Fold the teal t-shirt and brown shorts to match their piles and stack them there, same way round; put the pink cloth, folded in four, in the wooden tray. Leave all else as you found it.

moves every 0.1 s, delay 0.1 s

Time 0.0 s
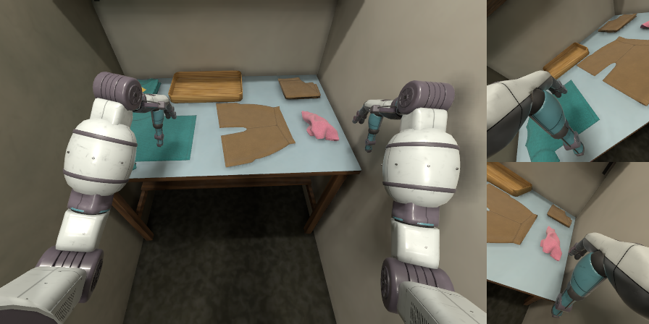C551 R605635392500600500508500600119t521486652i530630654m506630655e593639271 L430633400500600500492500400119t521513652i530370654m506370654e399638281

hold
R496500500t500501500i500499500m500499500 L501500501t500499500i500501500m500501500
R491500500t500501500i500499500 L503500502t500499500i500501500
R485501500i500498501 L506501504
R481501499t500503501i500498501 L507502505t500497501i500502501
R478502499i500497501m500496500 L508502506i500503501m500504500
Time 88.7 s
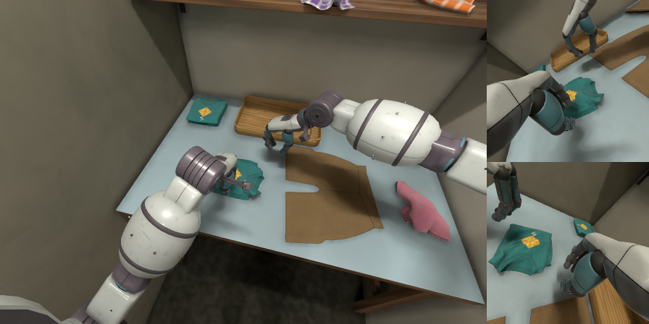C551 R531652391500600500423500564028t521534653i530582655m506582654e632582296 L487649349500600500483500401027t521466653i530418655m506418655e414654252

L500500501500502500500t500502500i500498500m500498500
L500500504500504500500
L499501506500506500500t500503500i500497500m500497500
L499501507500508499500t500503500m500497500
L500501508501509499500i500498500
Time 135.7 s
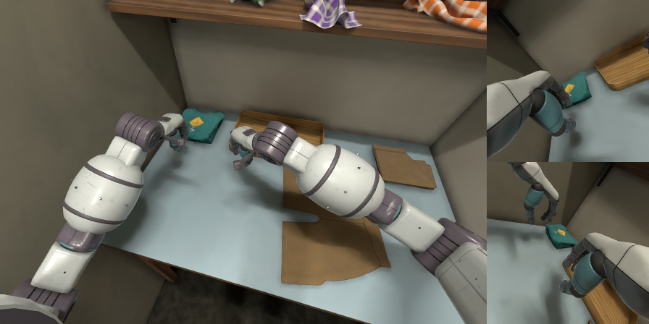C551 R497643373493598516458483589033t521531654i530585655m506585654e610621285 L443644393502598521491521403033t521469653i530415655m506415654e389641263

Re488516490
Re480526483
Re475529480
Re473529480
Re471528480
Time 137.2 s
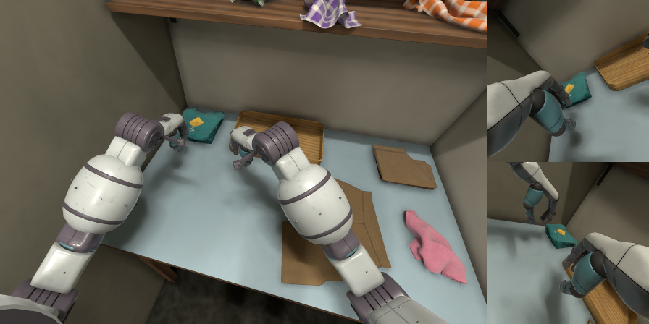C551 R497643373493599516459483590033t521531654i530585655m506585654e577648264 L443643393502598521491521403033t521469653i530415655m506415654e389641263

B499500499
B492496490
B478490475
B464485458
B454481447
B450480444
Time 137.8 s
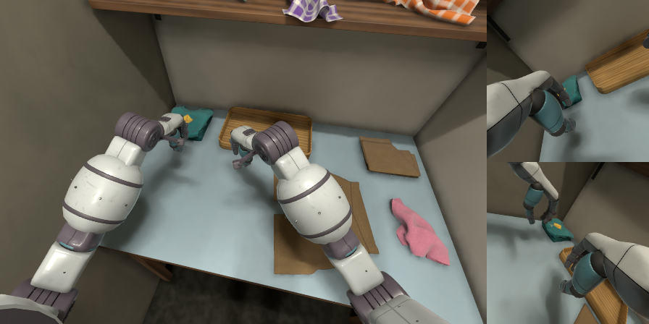C551 R497644372493599515459484590034t521531654i530585655m506585654e580648258 L443644392503598520491520403033t521469653i530415655m506415654e391640261

B454481449
B465485460
B480491476
hold
hold
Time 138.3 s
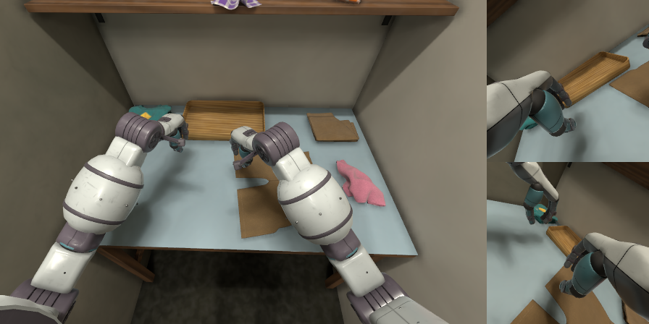C551 R497643373492598516459482589034t521531654i530585655m506585654e577648265 L442643393502598521491521403033t521469653i530415655m506415654e388641264

hold
hold
hold
hold
hold
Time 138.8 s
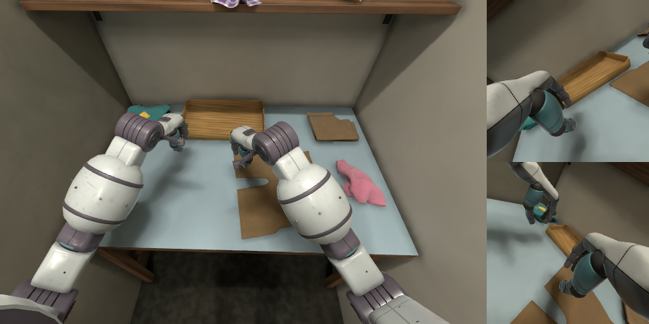C551 R497643373493599516459483590034t521531654i530585655m506585654e577648264 L443643393502598521491521403033t521469653i530415655m506415654e389641263

hold
hold
hold
hold
R503501500
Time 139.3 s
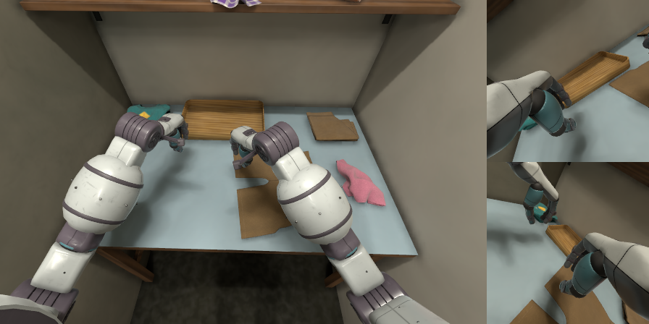C551 R497643372493599516459483590034t521531654i530585655m506585654e577648264 L443644393502598521491521403033t521469653i530415655m506415654e389641262

R510503500499500500500e502502495
R521506499498499499500e502504490
R533509498497499499500e504505485
R544511496496498499500e507505480
R553513493496498499500e508506475
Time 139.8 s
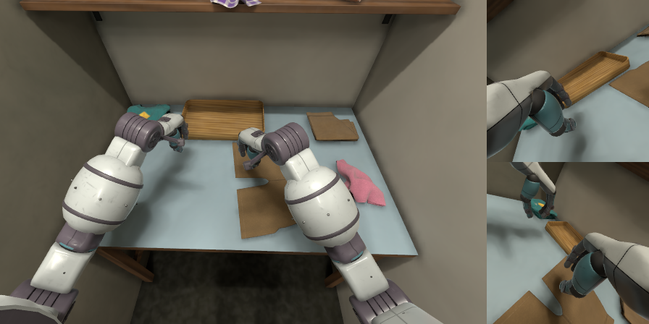C551 R508646372494599512458486590034t521531654i530585655m506585654e580650257 L443643393502598521491521403033t521469653i530415655m506415654e389641262

R560515489496497499500e508507471
R565517485496497498500e509507469
R568516482496496498500e510505469
R569515479497496498500e510503468
R566514477498496498500e510503469
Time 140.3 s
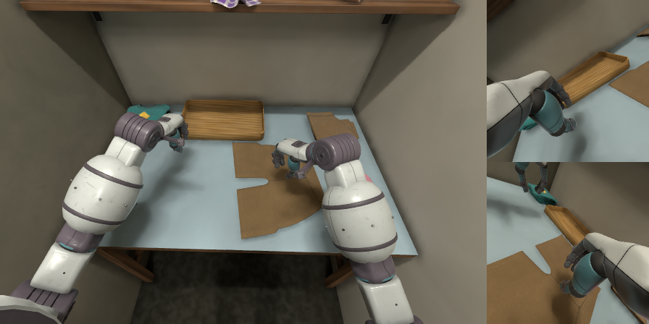C551 R542654364494600506452492587034t521531654i530585655m506585654e584653240 L443643393502598521491521403033t521469653i530415655m506415654e389641262

R560512476498497498500e509502471
R552509477499497498500e508501475
R543505481500497498500e506500480
R532506484e505500485
R520503490499499499500e504500492
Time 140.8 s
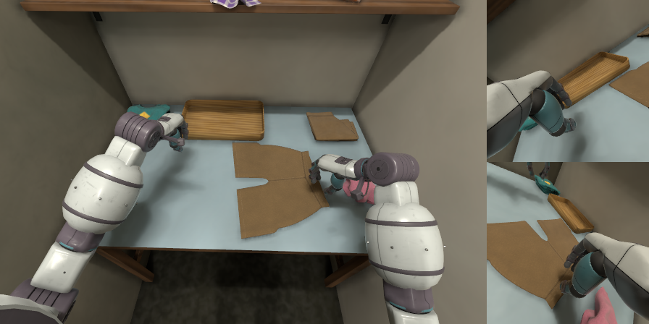C551 R568659353496600505447494584034t521531654i530585655m506585654e587654229 L443643393502598521491521403033t521469653i530415655m506415654e389641263

R509501496e502499498
hold
hold
hold
hold
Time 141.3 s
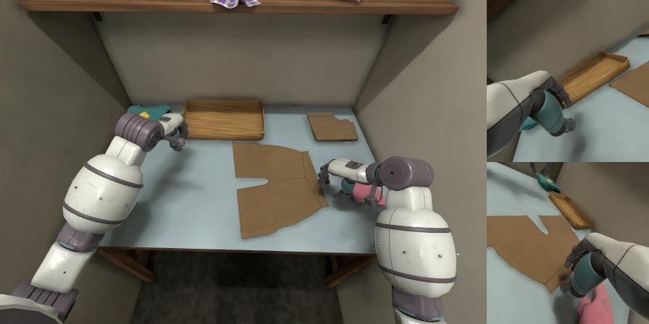C551 R573660350497600504446495584034t521531654i530585655m506585654e588654226 L443644393502598521491521403033t521469653i530415655m506415654e389641263

hold
hold
R499500501
hold
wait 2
R500501500 L505500495500501500500
